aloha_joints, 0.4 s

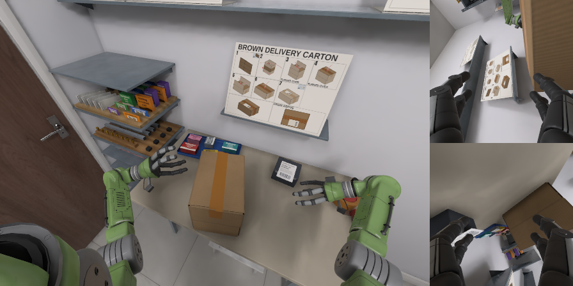R joints 31 22 31 41 106 -140 -103, 573 -272 122, 15 78 -60, -77 47 42, 110, tips 18 -63 146, 18 63 147, -18 63 147, -18 -62 147. L joints 37 -4 50 44 151 -131 -55, 529 237 273, 38 -90 22, 33 -9 -94, 110, tips 19 63 147, 18 -62 147, -18 -63 147, -18 63 147. Torso joints 776. Base. Camera 115 15 778, 72 14 -68, 19 -98 0
[0.646, -0.065, 0.872, 0.772, 2.628, -2.282, -0.953, 0.87, 0.019, 0.063, 0.147, 0.018, -0.062, 0.147, -0.018, -0.063, 0.147, -0.018, 0.063, 0.147, 0.537, 0.391, 0.549, 0.714, 1.849, -2.437, -1.798, 0.87, 0.018, -0.063, 0.146, 0.018, 0.063, 0.147, -0.018, 0.063, 0.147, -0.018, -0.062, 0.147, 0.776, 0.000, 0.000, 0.000]

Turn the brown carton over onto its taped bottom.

[0.654, 0.069, 0.727, 0.703, 2.587, -2.401, -1.585, 0.87, 0.019, 0.064, 0.147, 0.018, -0.063, 0.147, -0.018, -0.063, 0.147, -0.018, 0.063, 0.147, 0.436, 0.310, 0.480, 0.756, 2.144, -2.420, -2.052, 0.87, 0.018, -0.063, 0.146, 0.018, 0.063, 0.147, -0.018, 0.063, 0.147, -0.018, -0.063, 0.147, 0.774, 0.000, 0.000, 0.001]
